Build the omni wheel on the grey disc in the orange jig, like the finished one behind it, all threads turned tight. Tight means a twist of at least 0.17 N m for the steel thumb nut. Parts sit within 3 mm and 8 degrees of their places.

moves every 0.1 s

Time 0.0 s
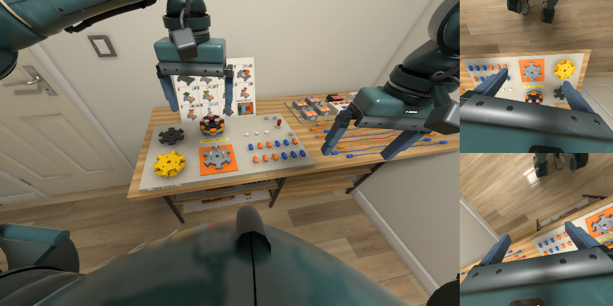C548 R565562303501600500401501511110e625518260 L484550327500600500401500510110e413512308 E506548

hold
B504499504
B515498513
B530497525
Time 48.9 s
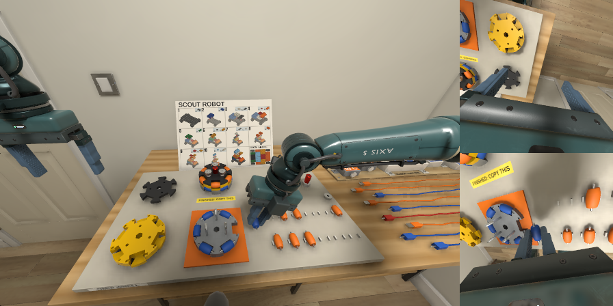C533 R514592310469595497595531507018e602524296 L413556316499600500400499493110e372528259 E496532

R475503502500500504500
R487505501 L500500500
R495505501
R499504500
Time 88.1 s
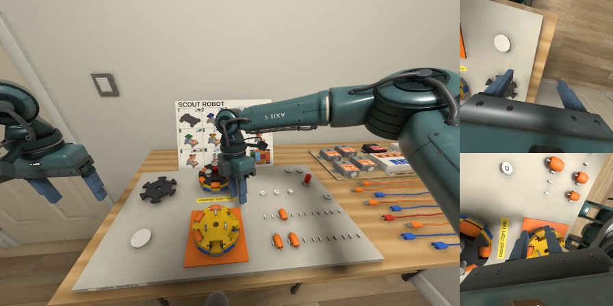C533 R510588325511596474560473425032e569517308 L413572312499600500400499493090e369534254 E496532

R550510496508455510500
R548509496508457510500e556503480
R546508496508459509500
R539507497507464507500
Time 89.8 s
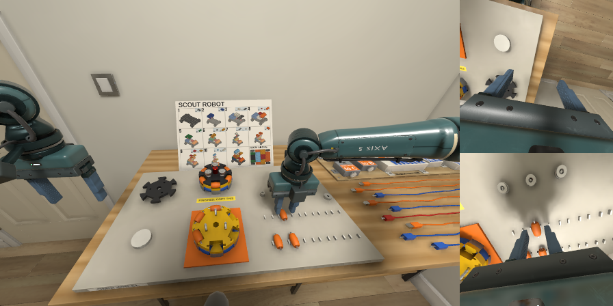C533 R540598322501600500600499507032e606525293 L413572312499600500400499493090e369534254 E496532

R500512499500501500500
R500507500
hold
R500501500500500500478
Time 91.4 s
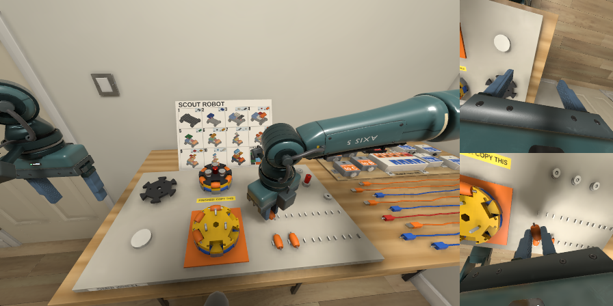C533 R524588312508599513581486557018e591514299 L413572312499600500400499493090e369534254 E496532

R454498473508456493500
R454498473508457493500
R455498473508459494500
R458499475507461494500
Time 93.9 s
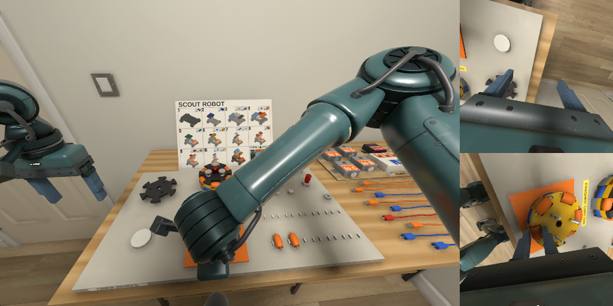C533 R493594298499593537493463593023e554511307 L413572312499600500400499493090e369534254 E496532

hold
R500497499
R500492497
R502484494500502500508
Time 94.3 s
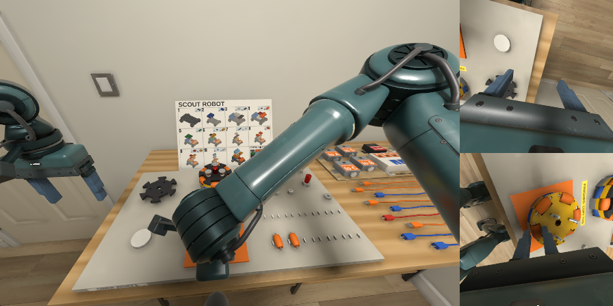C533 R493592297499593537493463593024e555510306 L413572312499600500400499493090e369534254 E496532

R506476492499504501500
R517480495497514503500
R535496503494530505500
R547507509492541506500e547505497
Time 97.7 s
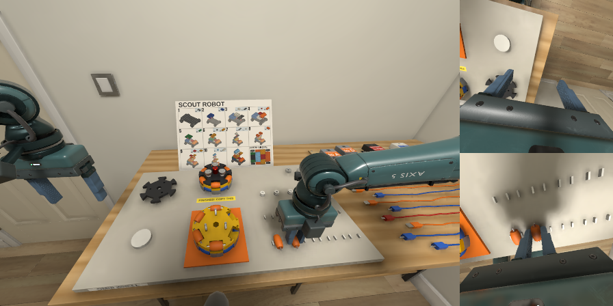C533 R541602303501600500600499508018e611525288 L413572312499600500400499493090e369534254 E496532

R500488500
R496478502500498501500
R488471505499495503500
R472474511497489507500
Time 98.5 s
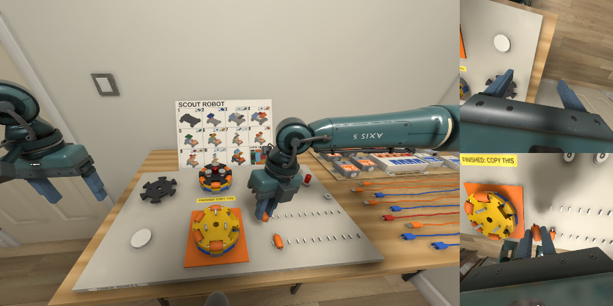C533 R519588313482598489590521538018e599523297 L413572312499600500400499493090e369534254 E496532

R459499516496484512500
R470501511497489509500
R481504506499493506500
R490505502
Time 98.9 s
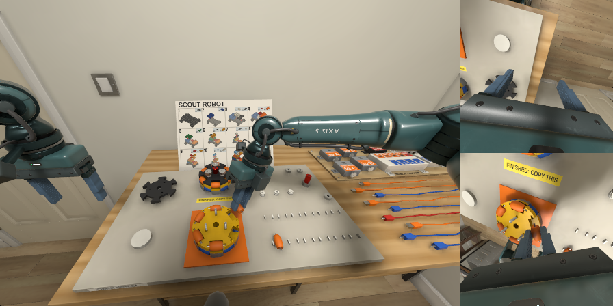C533 R505588318472594480578534552018e590528304 L413572312499600500400499493090e369534254 E496532

R496505500500499501500
R499503500
hold
hold
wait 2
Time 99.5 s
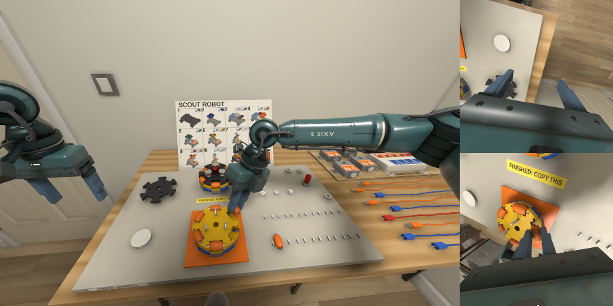C533 R504589318471594480577535553018e590529305 L413572312499600500400499493090e369534254 E496532

R498504499
R495507498
R495509498
R496510498
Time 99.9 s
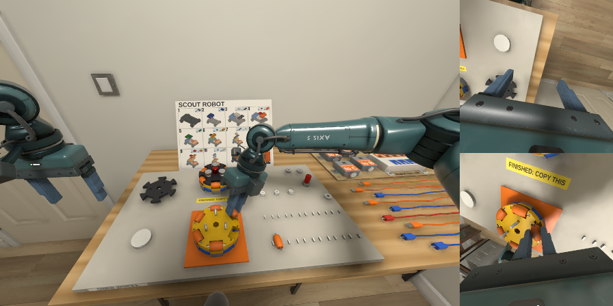C533 R502592318471594480577535553018e588530306 L413572312499600500400499493090e369534254 E496532

R498508499
R500506500
hold
R500501500
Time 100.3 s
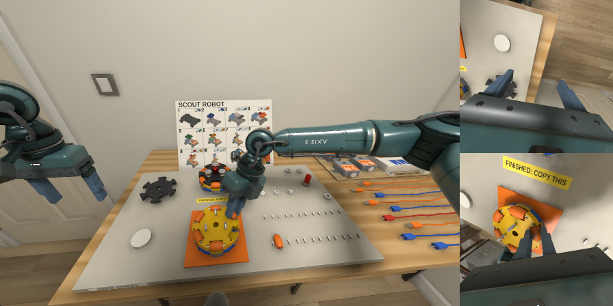C533 R502595317472594480577535553018e588531306 L413572312499600500400499493090e369534254 E496532

hold
hold
R500500500500500500510
R500500500500500500505
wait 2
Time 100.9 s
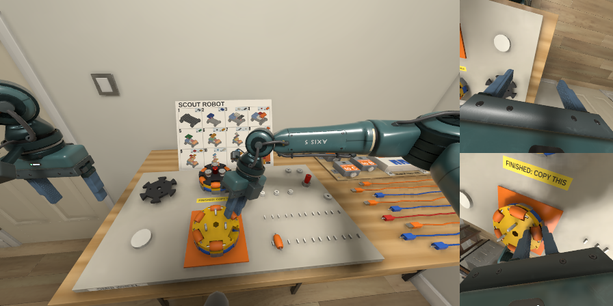C533 R502595317472594480577535553023e588531306 L413572312499600500400499493090e369534254 E496532

R501496501
R503491502
R508484502500501499509
R514478502501503497500
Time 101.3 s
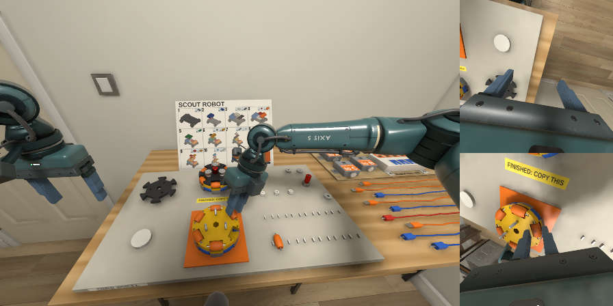C533 R504591318472594480578535552024e589530305 L413572312499600500400499493090e369534254 E496532

R523484495502510493500
R535501483504518488500e521479482
R542513475506523485500
R543515473506524484500
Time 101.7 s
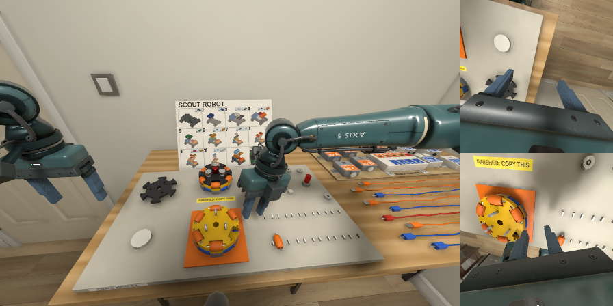C533 R517589312483598491592518533032e597522298 L413572312499600500400499493090e369534254 E496532

R537513477505521486500
R528510483503516489500
R519507488502510492500
R511504493501506495500
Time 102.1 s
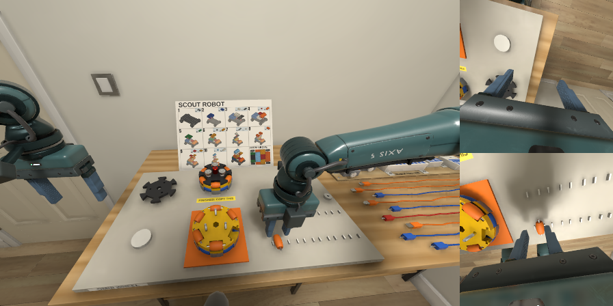C533 R530594303499600499599501510032e602518294 L413572312499600500400499493090e369534254 E496532

R505502497
R502501498500501499500
hold
hold
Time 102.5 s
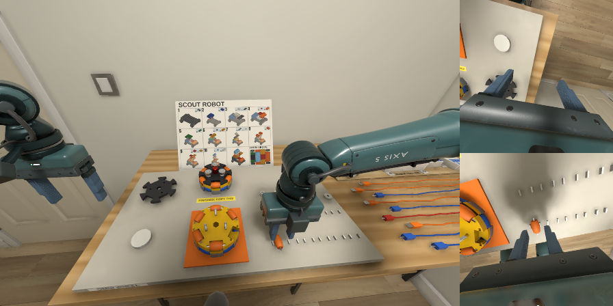C533 R532594302501600500600499507032e602518293 L413572312499600500400499493090e369534254 E496532

hold
hold
R500505500
R499510500
R499514500
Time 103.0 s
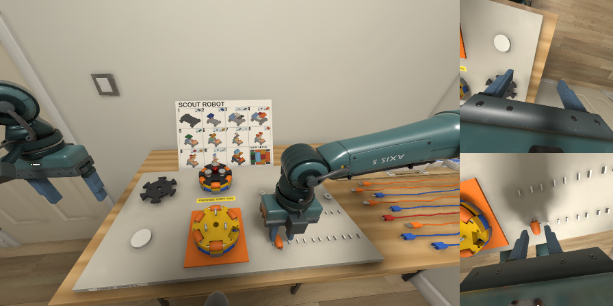C533 R531596302501600500600499507032e601519294 L413572312499600500400499493090e369534254 E496532

R499515500500499500500
R500512500
R500507500
R500503500
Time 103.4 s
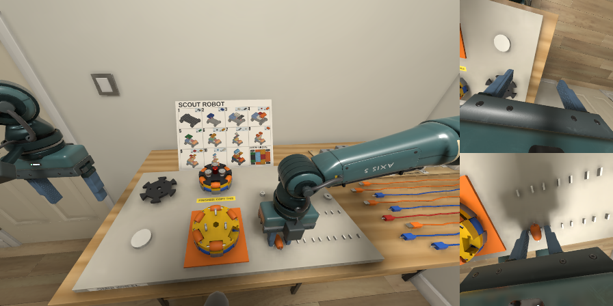C533 R531602302501600500600499508032e601521296 L413572312499600500400499493090e369534254 E496532

R500501500500500500478
hold
hold
hold
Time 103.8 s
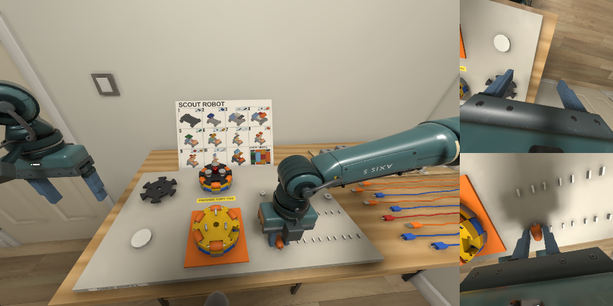C533 R531602302501600500600499508027e601522296 L413572312499600500400499493090e369534254 E496532

R501499500
R500494500500500500500
R497487500500502502500
R483481499501510508500e502491495
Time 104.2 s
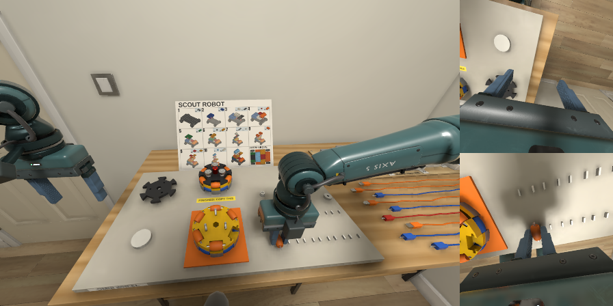C533 R531600302501600500600499508018e601521295 L413572312499600500400499493090e369534254 E496532

R467478499503519515500e500492497
R456478500504526521500e498492498
R453481500504528523500e495496502
R461486501503523519500e492497504
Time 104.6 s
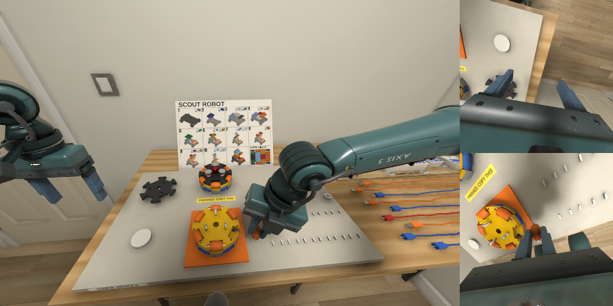C533 R513590303474596511592528473018e600517295 L413572312499600500400499493090e369534254 E496532

R472494501502516513500
R484500501501509508500
R493503501
R499503501
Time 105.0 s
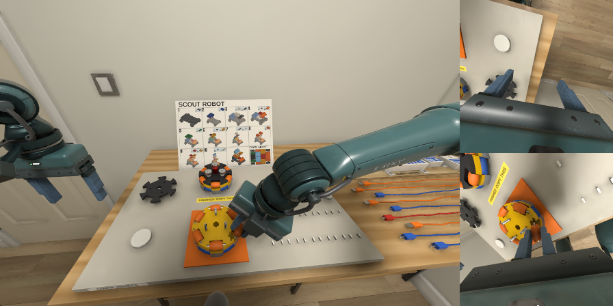C533 R505589303464592517583540460018e597517297 L413572312499600500400499493090e369534254 E496532

hold
hold
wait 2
R497504501
R495507502
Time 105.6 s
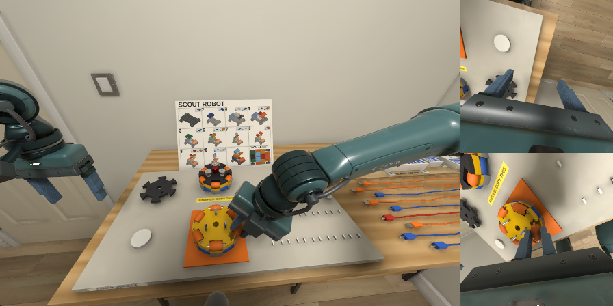C533 R505590303464592517583540460018e596518298 L413572312499600500400499493090e369534254 E496532

R494509502
R496509502
R498508502
R499506501
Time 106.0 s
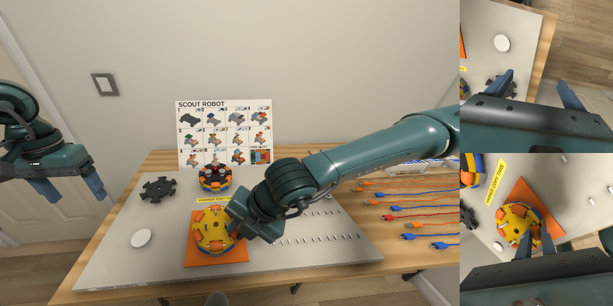C533 R503594304464592517583540460018e594519300 L413572312499600500400499493090e369534254 E496532

R500503500
hold
hold
R500500500500500500510 L503502504500499500506
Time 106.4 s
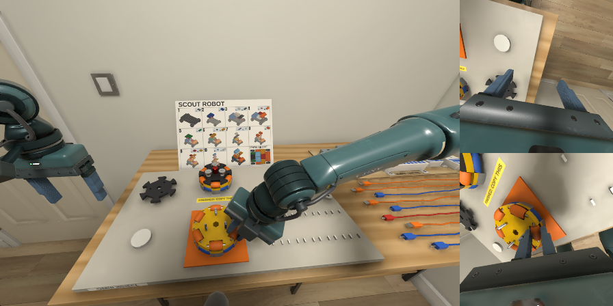C533 R503594304464592517583540460018e593520300 L413572312499600500400499493090e369534254 E496532

R500500500500500500505 L507506509
L513510517500498500500
L518514524500497500500
L523518530500497500500
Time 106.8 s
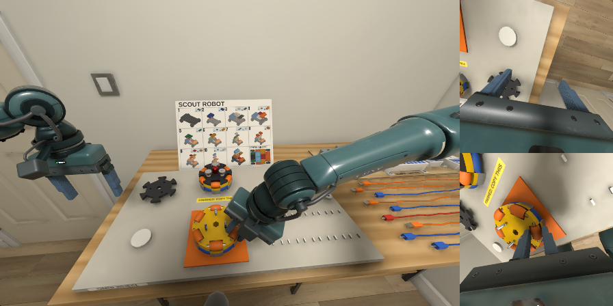C533 R503594304464592517583540460023e593520300 L417575317499600500400499491096e372534261 E496532

R500499500 L526520534500497500500e519496535
R502494499 L527520534500497500500
R505489498500500500507 L526520534501497500500
R510481497501498499500 L525520532501497500500
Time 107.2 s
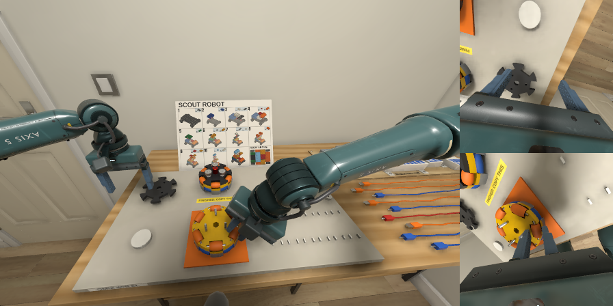C533 R504592304464592517583540460026e595519299 L430586334499600499401499486096e381534277 E496532

R514476500501494499500 L522517529501497500500
R519485508503482497500 L516512522
R523498518505470495500e522509486 L511508514500499500500
R525505523505463494500e519517491 L507505509500499500500
